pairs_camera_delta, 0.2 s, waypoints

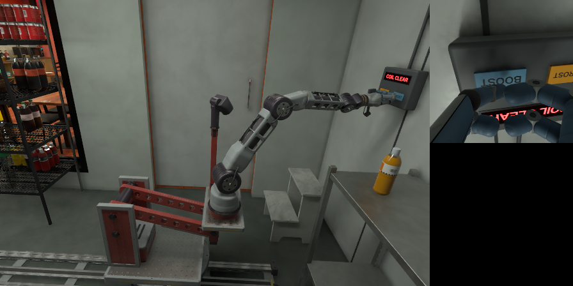R 908 -238 1190, 99 -14 5, -11 -40 91, 0, tips 0 0 147, 18 11 108, -18 11 108, -18 -11 108. Base. Camera 1398, 3 -92 -39

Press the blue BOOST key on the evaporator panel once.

position x=+20 y=+1 z=+0 rotation rx=-0.1 ry=-0.2 rz=-0.1 thumb thumb_x=+0 thumb_y=-1 thumb_z=+0 index index_x=+0 index_y=+0 index_z=+0 middle middle_x=+0 middle_y=+0 middle_z=+0 ring ring_x=+0 ring_y=+0 ring_z=+0 | base forward=+0 left=+0 turn_left=+0.0
